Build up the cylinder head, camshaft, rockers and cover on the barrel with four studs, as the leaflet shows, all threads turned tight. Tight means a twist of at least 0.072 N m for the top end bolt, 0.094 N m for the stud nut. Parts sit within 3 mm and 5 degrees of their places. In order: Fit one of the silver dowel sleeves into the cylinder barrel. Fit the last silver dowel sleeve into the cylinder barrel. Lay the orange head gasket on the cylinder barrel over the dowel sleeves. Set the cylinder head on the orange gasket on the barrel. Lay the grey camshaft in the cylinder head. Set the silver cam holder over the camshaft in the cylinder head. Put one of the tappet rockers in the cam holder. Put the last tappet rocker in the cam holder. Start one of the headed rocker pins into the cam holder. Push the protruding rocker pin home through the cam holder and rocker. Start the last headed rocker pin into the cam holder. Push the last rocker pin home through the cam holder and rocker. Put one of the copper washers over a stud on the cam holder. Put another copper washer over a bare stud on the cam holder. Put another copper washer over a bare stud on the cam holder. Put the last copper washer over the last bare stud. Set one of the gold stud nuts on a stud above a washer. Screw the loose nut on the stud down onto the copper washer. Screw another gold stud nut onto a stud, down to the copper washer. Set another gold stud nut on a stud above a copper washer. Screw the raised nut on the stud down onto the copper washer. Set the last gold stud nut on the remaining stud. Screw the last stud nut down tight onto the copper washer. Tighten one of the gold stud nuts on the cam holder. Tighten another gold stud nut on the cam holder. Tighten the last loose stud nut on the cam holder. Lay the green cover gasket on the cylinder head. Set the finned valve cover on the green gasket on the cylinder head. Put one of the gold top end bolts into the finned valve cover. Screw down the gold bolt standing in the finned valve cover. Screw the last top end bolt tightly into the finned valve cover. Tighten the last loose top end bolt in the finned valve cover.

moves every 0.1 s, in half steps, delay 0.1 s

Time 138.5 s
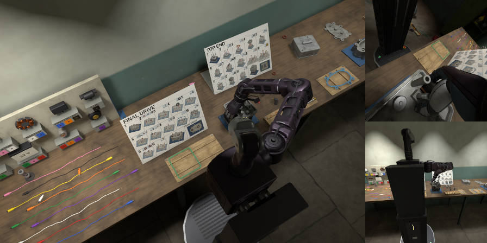C562 R558818431522596515426527438050t511509604i515573605m501571605r487569602l475567592e609735408

R498500496
R498504496
R498504496
R498506496
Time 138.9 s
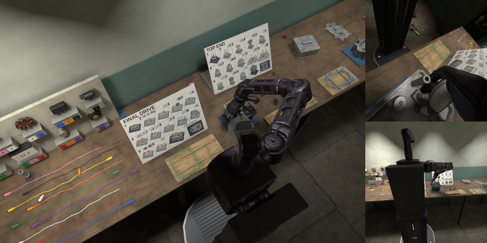C562 R558819431522596516426527438050t511509604i515573605m501571605r487569602l475567591e609735408

R500508496505498497500
R500508496l500499500
R500510496
R502510495
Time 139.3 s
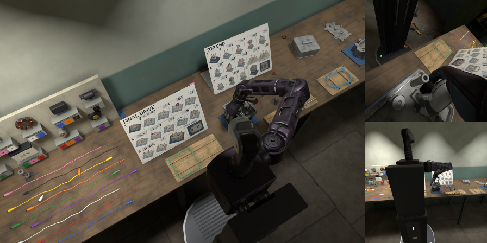C562 R557821431524596516427529438051t512508604i515572605m502570604r487567602l475566591e607736409

R503512496
Ri502465490m502482495l502500500
R501492497504500498500
hold
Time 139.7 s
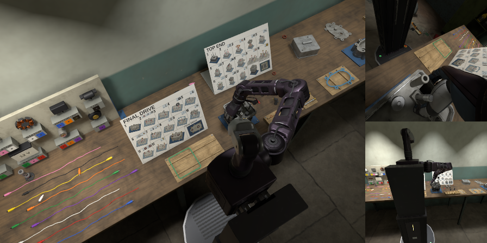C562 R557821431524596516427529438051t512507604i516571605m502569604r488566602l476566591e607737409

Rt504559470i501465491r501493499l501498501
hold
R502494495504496500500m501481495l500496500
hold
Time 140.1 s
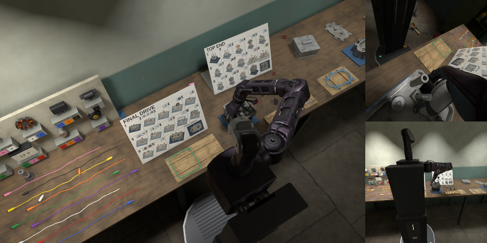C562 R557821431524596516426529439051t512507604i517572605m503570604r488567602l477566592e607736409

R504502495500496504500t499537490i501479497m500489498r500496500l500499500
R504504495t499504500i500498500m500499500r500499500l500501500
R504504495t499498500i500502500m500502500r500502500l500503500
R504504498t499497500i500504500m500504500r500504500
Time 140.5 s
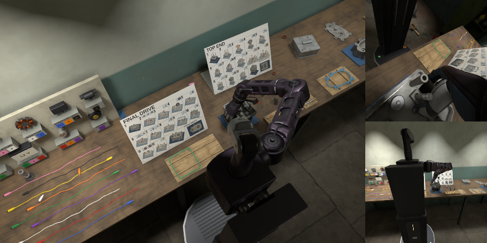C562 R557821431523596515426527438054t513505604i517572605m503570604r488567602l476566592e608737409

R504498498t499491499i500509500m500509500r500510500l500510499
R502490499t500486499i500516499m500516500r501515500l500515497
R503480501i500510500m501510501
R502472499t501492499i500501500
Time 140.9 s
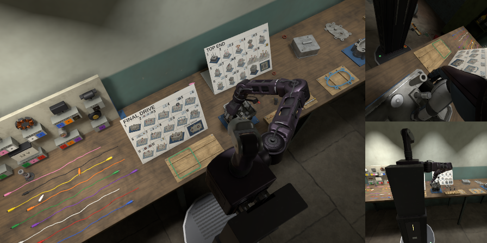C562 R557820432522596516427528437078t512494604i517586605m503582605r488580602l476580590e608736409

R501460497t501498500l500502499
R498444496t500504501m500499500
R499424498t500505501
R500406500t500505501
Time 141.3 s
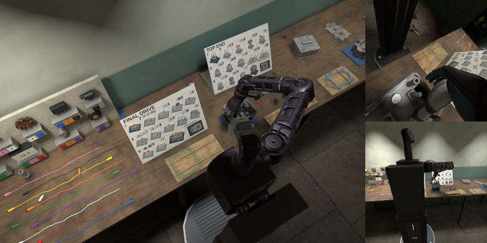C562 R557809432522596516427527438080t513491604i517583605m504584605r489584602l476583589e611733408

R501416497
R501456497
R499488498
hold
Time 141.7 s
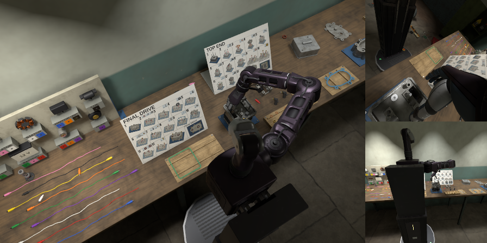C562 R558796432522596516427527438076t513495604i517584605m503583605r489584602l476583589e615728405

hold
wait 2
R497500499
R497502499
hold
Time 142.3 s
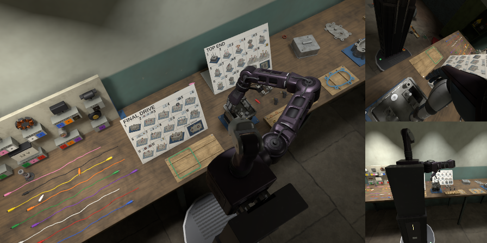C562 R558796432522596516427527438076t513495604i517584605m503583605r489584602l476583589e614728405

hold
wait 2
Rt500499500i501501500m500501500r501495500
Rt500497500i502503500m501503500r501475496l501486504
Rt500496499i502505499m501505500r501456478l505461497
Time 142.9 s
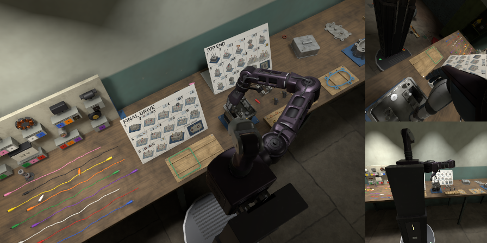C562 R558796432522596516427527437078t513494604i518584605m503584605r489581602l477582589e614728405

Rt500496499m502505500r502457458l506451475
Rr502475462l503466459
Rl501489467
Rl500502484
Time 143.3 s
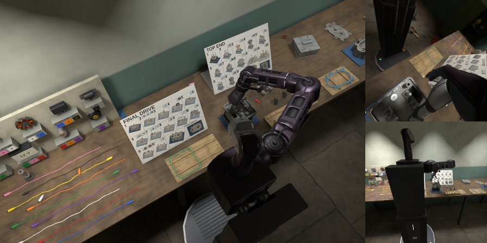C562 R558796432522596516427527437081t513490603i519589604m505589605r491533562l482531560e614728405

Rr500500495l501500495
R483496493500506500500t500510501i500486501m500490500r500501496l500500496e492488506
R448488482499520503500t500511501i500485501m500488500e485488510
R421494473498532505500t500513501i500487501m500489500
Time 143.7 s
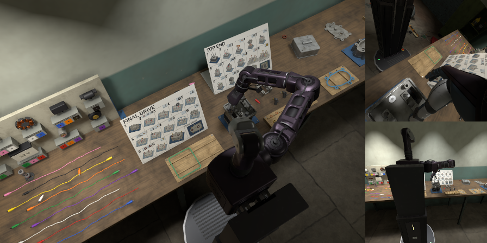C562 R555796431522596515424527440076t513495604i519581605m505584605r492534556l482532551e614727406

R412514469496536506500t500511500i501489500m500488500
R413526470496536506500t500512500i501495500m500488500
R416532471498534505500t500505500i500497500m500490500
R431526475498528505500t500504500i500497500
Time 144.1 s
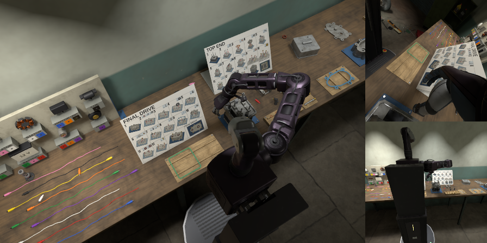C562 R536799425521597507410523462048t513509605i520569606m505569605r492534555l482533550e606728411

R463514485t500503500
Rt501523496i499488498m500490497r500500498l501500499
R501498497t500506499i500496499m500497499r500499500l501500500
Rt500498500i500501500m500502500r500500501
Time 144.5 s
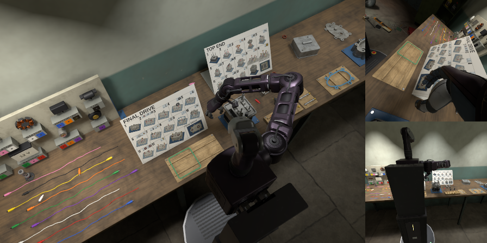C562 R530802423520598505407521470028t513521604i520562605m505561604r492534555l482533549e601730413

Rr500500501l500500501 B499503500
B496512500
B492526500
B488540500
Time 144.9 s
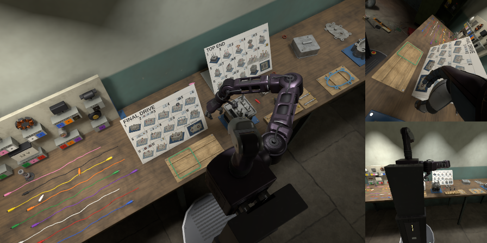C562 R528802421520598504407520470039t513514604i520565605m505566605r492534556l482533550e599730411

Rt500499500 B486549500
B484554501
B484554501
B485549500
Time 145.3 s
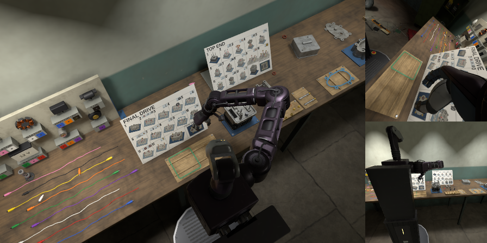C562 R510801403520598505407521470040t513513604i520565605m505566605r492534556l482533550e584730397

B488541500
B491528500
B495515500
B500505500
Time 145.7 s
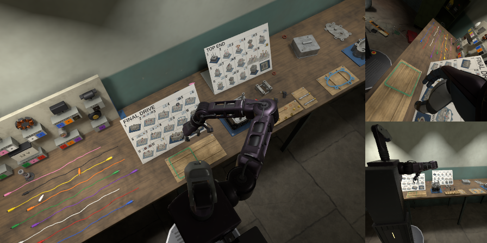C562 R499801391520598505407521470040t513513604i520565605m505566605r492534556l482533550e571730383

B504506500
B507513500
B511521500
B514528500
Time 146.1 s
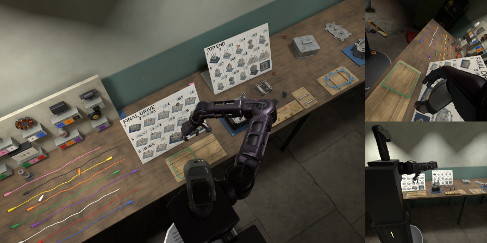C562 R496802392519598505407520470040t513513604i520565605m505566605r492534556l482533550e568730382

B517535500
B519541500
B522545500
B524549500
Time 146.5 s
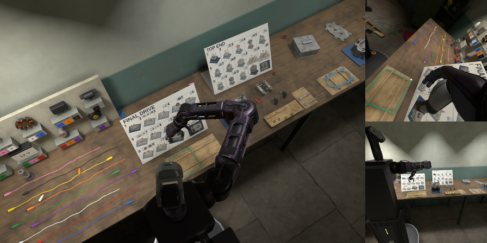C562 R477802390520598505407520470040t513513604i520565605m505566605r492534556l482533550e551730381

B527554500
B528557500
B529560500
R499500498 B530562500
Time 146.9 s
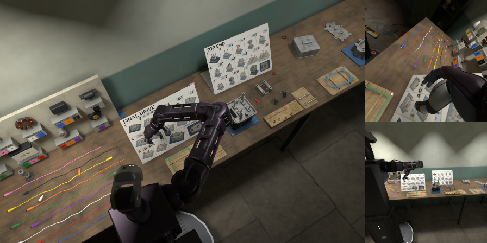C562 R450802389520598505407521470040t513513604i520565605m505566605r492534556l482533550e525730380

B531563500
B531563500
B531563500
B530561500
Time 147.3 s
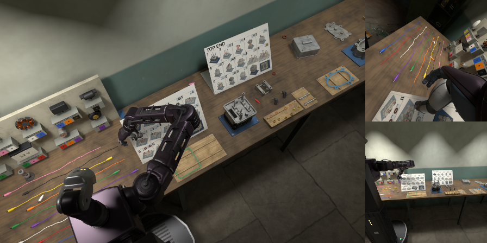C562 R419802387520598505407521470040t513513604i520565605m505566605r492534556l482533550e494730378

B530560500
B528556500
B526553500
B524549500
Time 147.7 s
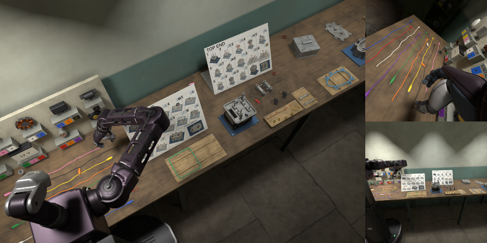C562 R390802386520598505407521470040t513513604i520565605m505566605r492534556l482533550e465730376

B521544500
B519538500
B516532500
B513526500
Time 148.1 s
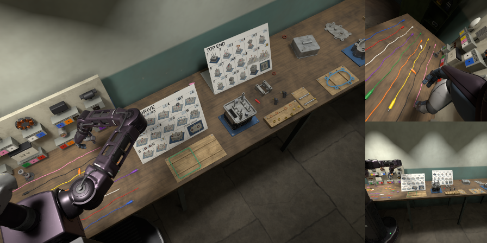C562 R369802385520598505407521470040t513513604i520565605m505566605r492534556l482533550e443730375

B510520500
B507513500
B503507500
hold
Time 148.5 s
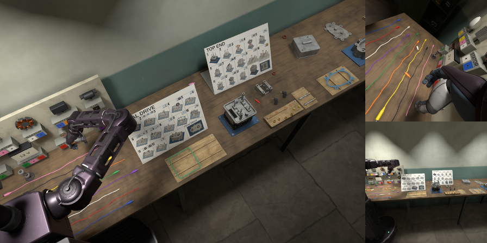C562 R360802384520598505407521470040t513513604i520565605m505566605r492534556l482533550e432730375

hold
hold
hold
hold
